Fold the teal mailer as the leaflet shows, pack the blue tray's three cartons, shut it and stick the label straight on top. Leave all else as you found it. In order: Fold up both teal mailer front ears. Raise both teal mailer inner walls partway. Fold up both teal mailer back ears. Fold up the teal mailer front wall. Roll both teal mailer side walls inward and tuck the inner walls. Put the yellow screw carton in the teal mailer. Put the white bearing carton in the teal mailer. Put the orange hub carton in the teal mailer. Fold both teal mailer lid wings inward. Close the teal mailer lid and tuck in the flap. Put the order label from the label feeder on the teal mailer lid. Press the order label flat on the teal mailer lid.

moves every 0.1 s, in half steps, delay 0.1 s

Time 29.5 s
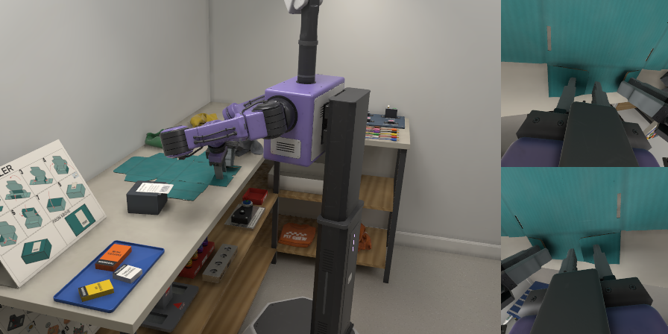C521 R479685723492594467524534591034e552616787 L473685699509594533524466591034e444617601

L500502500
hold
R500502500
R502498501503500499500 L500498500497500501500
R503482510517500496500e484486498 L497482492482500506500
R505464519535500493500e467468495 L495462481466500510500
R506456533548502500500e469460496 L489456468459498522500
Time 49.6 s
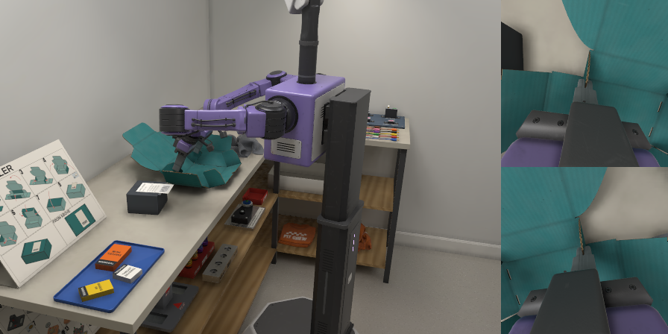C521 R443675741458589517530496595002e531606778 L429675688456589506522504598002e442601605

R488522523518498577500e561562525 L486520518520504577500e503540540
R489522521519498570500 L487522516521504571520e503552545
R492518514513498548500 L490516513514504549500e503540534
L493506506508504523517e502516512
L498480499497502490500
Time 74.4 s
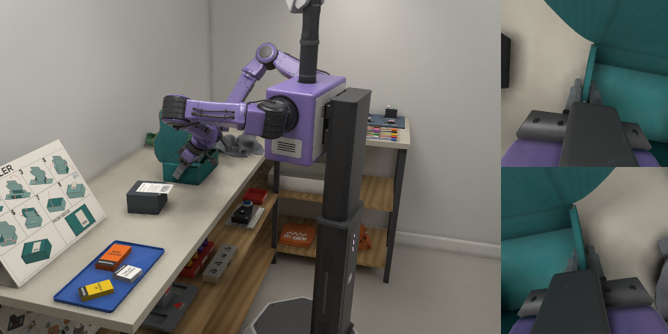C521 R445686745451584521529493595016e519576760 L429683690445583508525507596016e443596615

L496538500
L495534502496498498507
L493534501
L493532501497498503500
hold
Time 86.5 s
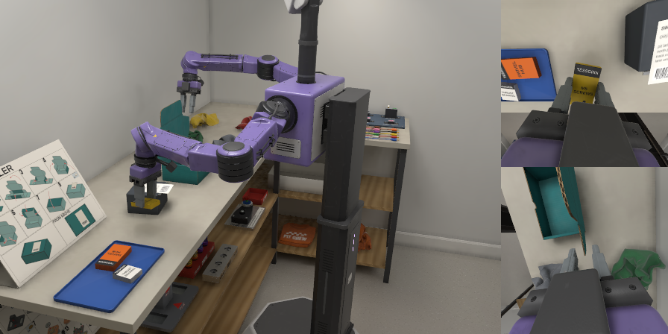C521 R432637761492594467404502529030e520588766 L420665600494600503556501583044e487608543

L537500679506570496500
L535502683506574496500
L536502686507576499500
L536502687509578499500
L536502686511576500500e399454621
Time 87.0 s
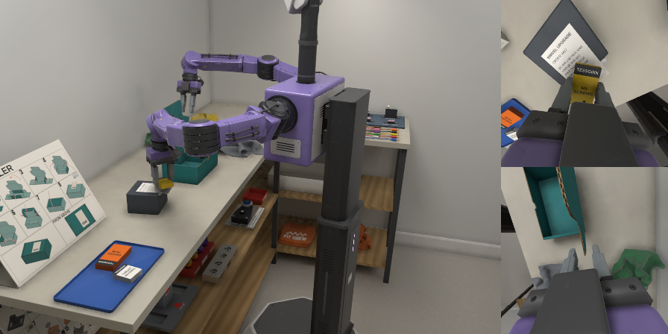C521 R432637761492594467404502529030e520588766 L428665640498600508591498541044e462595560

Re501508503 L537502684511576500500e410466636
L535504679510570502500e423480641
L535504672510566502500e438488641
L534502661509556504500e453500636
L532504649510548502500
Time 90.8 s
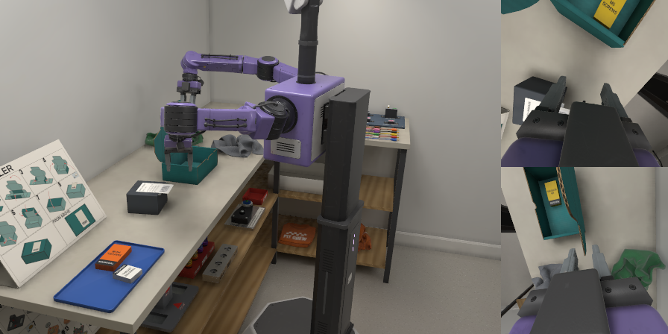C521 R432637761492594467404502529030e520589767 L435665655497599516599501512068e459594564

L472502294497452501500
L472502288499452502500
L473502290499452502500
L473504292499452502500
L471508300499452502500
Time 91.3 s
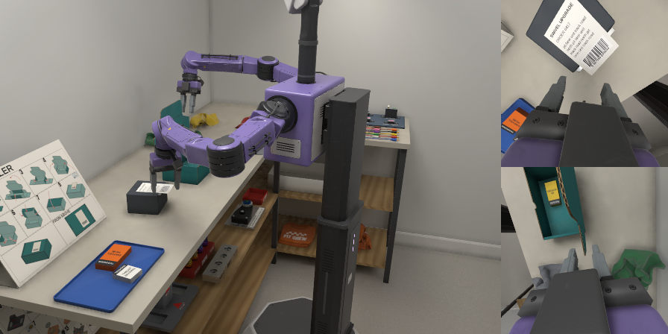C521 R432637761492594467404502529030e520589767 L429665611490598515589502546068e495613541

L473512303499454502500
L474520306501456503500
L474528306501456503500
L476538311503456503500e543528505
L476542315503458503500e526526506
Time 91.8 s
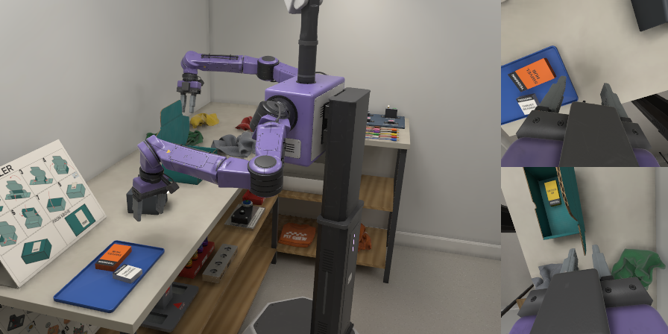C521 R432637761492594467404502529030e520589767 L423669568484598513568502574068e513620539

L479542329503460503500e510524506
L479540345503464503500e493518506
L484534370501470503500
L487526395501476503500
L492516436
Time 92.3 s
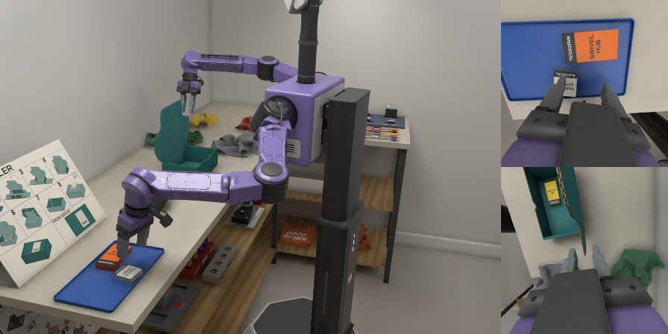C521 R432637761492594467404502529030e520589767 L418677534479597511545500589068e513624541

L496506468
L499500491498498499500
L499498497
hold
hold
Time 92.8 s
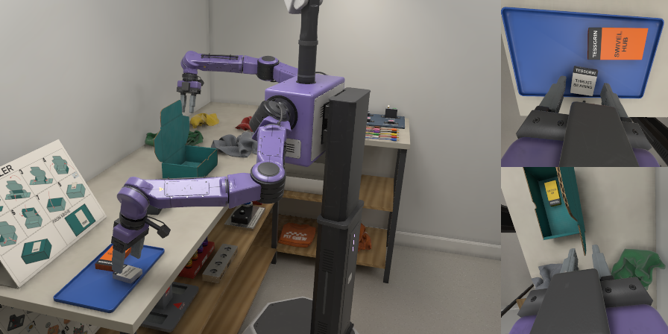C521 R432637761492594467404502529030e520589767 L418679528478597510541500591068e511623540

hold
hold
L500518500
L500536500
L500546500e500518506
L500542500
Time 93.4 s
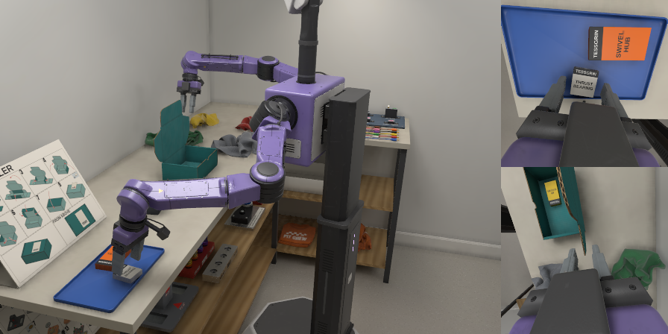C521 R432637761492594467404502529030e520589767 L417683528479597510541500591068e511624541

L500526500499498502500
L500512500
hold
hold
hold
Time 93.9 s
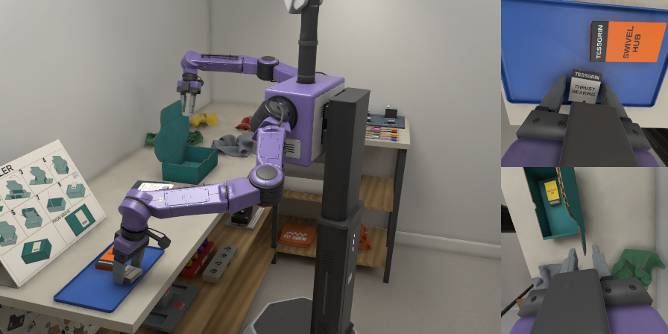C521 R432637761492594467404502529030e520589767 L417687528478597509540500592068e511626541

L500500500500500500497
hold
hold
L502500501500500500497
hold
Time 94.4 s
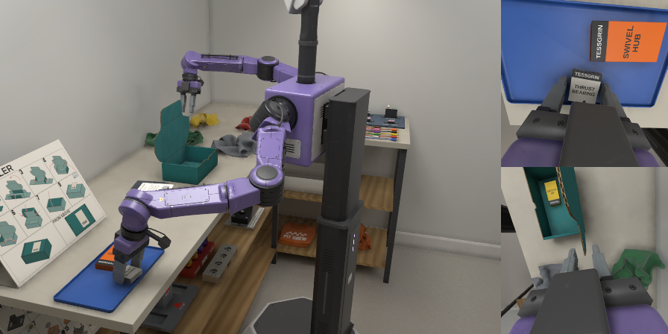C521 R432637761492594467404502529030e520589767 L417687528478597509540500592062e511626541

L500500500500500500497
hold
L500498500500500500497
hold
L500498500500500500497
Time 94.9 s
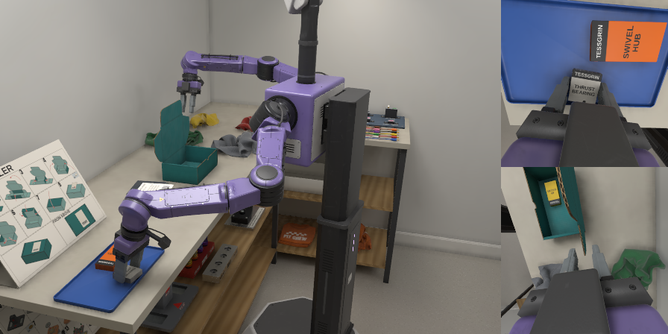C521 R432637761492594467404502529030e520589767 L417687528478597509540500592056e511626541

L500500500
L500500500500500500497
hold
L500500500500500500497
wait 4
L501478513
L502454531
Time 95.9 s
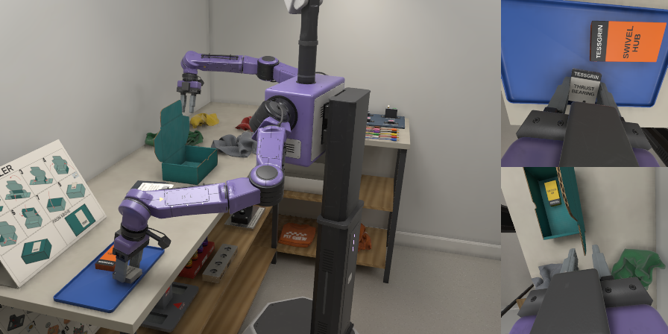C521 R432637761492594467404502529030e520589767 L417687528478597509540500592052e511626541

L504440558
L506440580e515486495
L507446609500498500500e512488496
L507448630e506486496
L508454655503496499500e496480494
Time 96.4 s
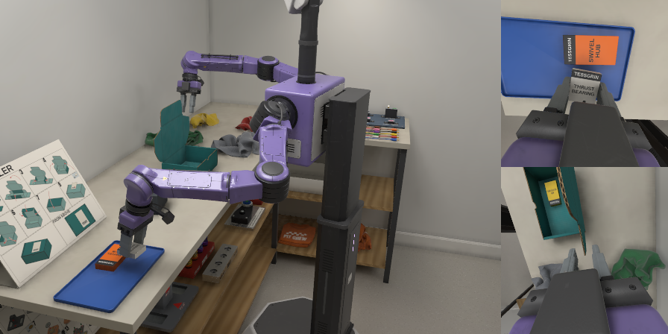C521 R432637761492594467404502529030e520589767 L419674547477597509539501592052e515622540

L509458668503496499500e479476494
L510462681e459472494
L510468686500496500500e439468497
L510476686
L510484681503496499500
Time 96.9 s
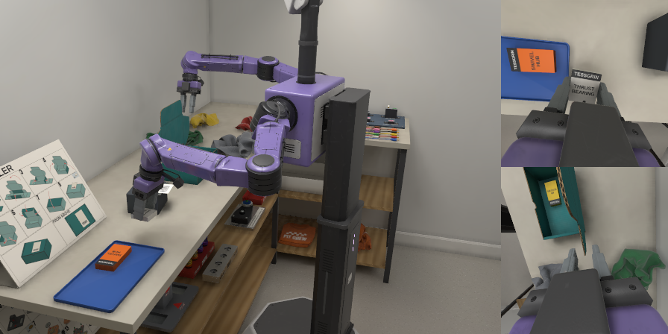C521 R432637761492594467404502529030e520589767 L421666586477597508536501593052e505616539

L509492679503496499500
L508496676
L506498682502496501500
L503500687
L503500694502496501500
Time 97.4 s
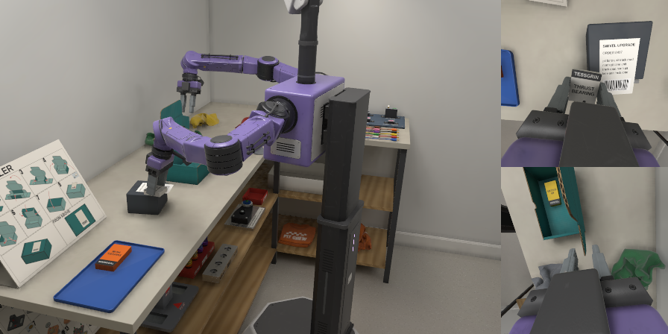C521 R432637761492594467404502529030e520589767 L422665621477597508534500594052e483606545

L504500696500496500500
L504500696500496500500
L505500694502496501500e394448679
L505500688504496502500e423466674
L506500680504496502500e446482670
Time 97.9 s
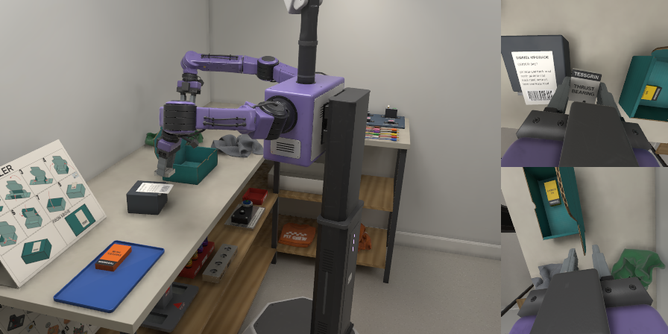C521 R432637761492594467404502529030e520589767 L423666668477597506530501595052e448589584

L508500665502496501500e466490663
L510502651e483498648
L513502633502498501500e495502628
L515512612e503510609
L515550590e504534595
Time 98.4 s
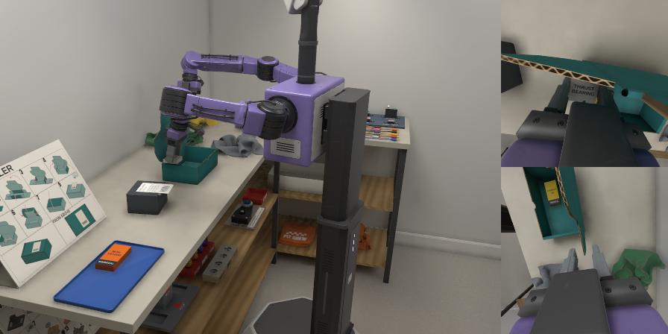C521 R432637761492594467404502529030e520589767 L426667700477597506528501596052e444589616

L515592569e505556582
L509602541
L503582519
L498552506
L498534499
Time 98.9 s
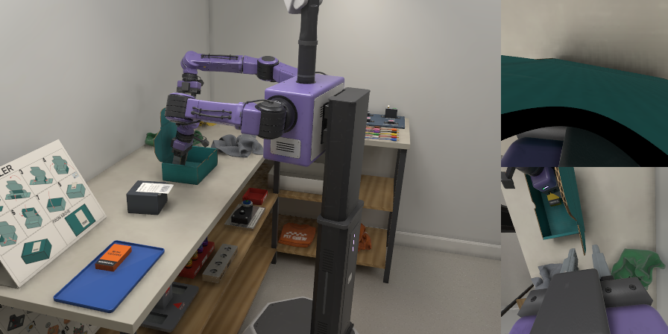C521 R432637761492594467404502529030e520589767 L428685709477597506528501596052e445598628

L498518499
hold
hold
hold
L500500500500500500510
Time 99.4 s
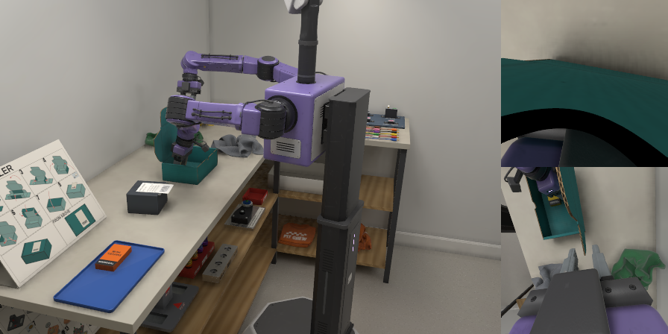C521 R432637761492594467404502529030e520589767 L427687709477597507528500596052e445599629

L500500500500500500508
hold
hold
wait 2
L501456503e499484493
L503416503e499460482
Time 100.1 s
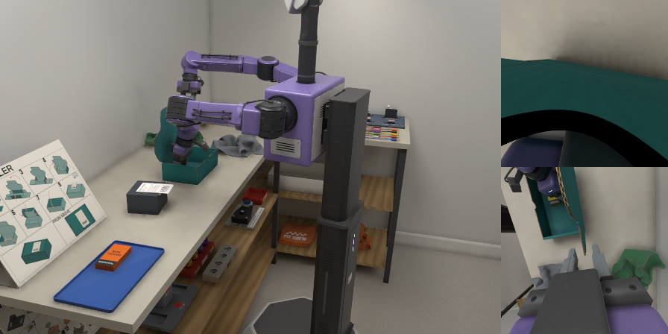C521 R432637761492594467404502529030e520589767 L427686709477597506528500596060e445599629

L502386505e501444483
L502396501500498500503e502446484
L501428483501494498500
L496462457502488496503
L492488415504478495500
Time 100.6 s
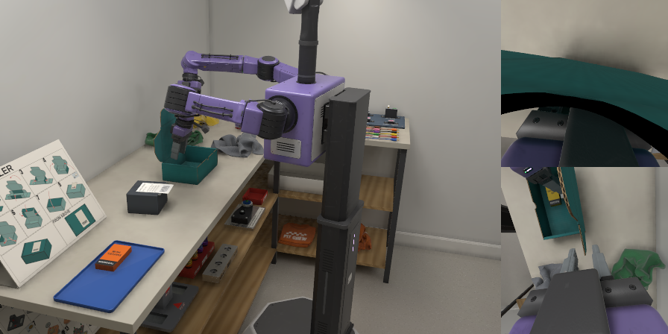C521 R432637761492594467404502529030e520589767 L428667707477597507525499597066e444589623

L489494379505468493504e494482387
L486496345506458492500e501490356
L484496327506452490500e514500339
L482498322507450488500e530508333
L479500323506452490500e546516335
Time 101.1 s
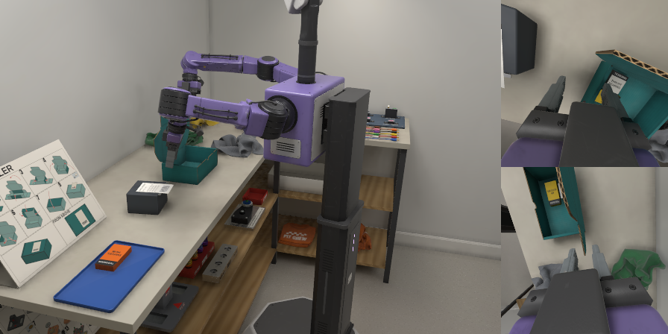C521 R432637761492594467404502529030e520589767 L424666675481598506495493600070e446587592

L476500330505452489500e557524350
L474500336504454491503e569528364
L471500339504452491500e577538376
L468502336502452490500e582546389
L465502332502450490500
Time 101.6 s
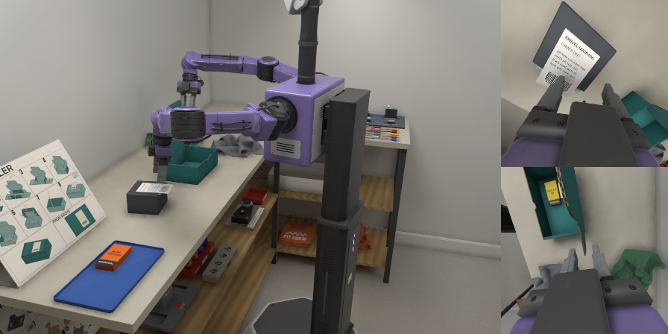C521 R432637761492594467404502529030e520589767 L419665638486599505460490591073e461594561

L464502330502452490500
L465500332501452492500
L467502333499452491500
L469508332499450491500
L469516327499450491500
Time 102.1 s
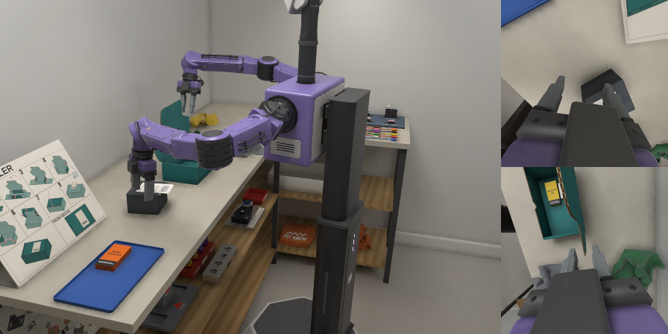C521 R432637761492594467404502529030e520589767 L411666602492600503429492570073e480606546

L471528322499448491500
L471538317499448493500
L474546321497450492500
L478548333497454492500
L480542358496460494500
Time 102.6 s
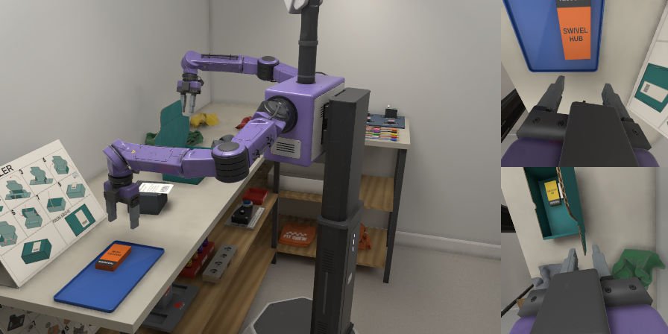C521 R432637761492594467404502529030e520589767 L405674564498600502408498539073e487611543

L483532387497466497500
L490518429496480498500
L495508465
hold
hold
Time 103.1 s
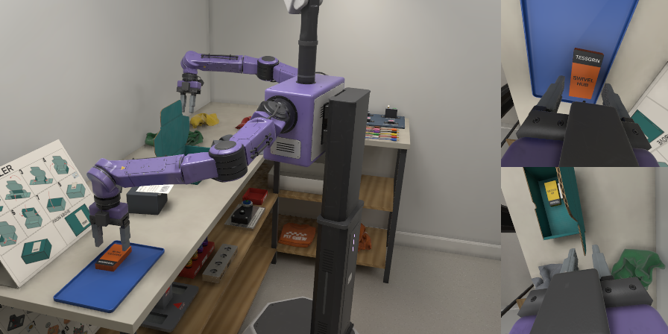C521 R432637761492594467404502529030e520589767 L403678549500600500403500524073e486610544

hold
L502518496500498500500
L502536494
L505548493
L502544494
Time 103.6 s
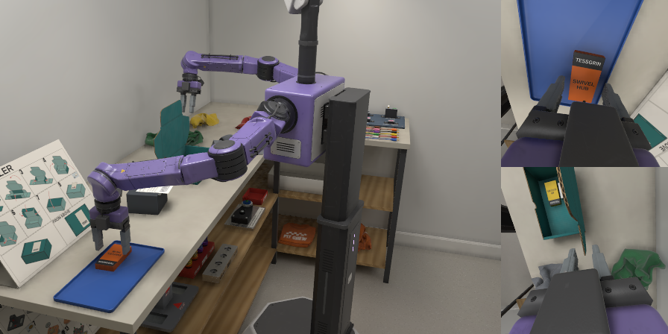C521 R432637761492594467404502529030e520589767 L403683548500600500403500523073e485609544

L503528497
L501512498
hold
hold
hold
L500500500500500500497
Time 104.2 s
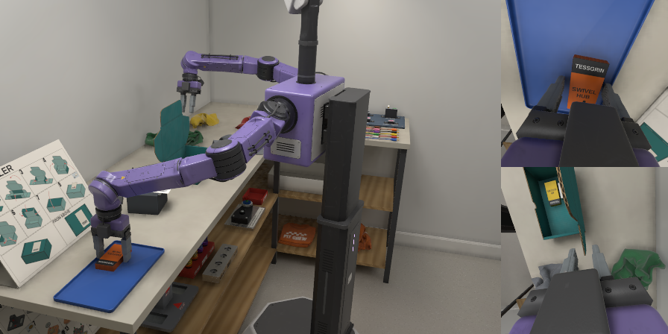C521 R432637761492594467404502529030e520589767 L404687547500600500403500524073e484609544

hold
L502500501500500500497
hold
L500500500500500500497
hold
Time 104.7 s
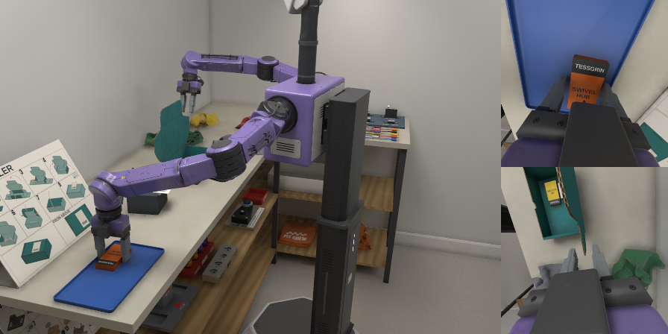C521 R432637761492594467404502529030e520589767 L404687547500600500403500524064e485609544

L500500500500500500497
hold
L500498500500500500497
L500498500
L500498500500500500497
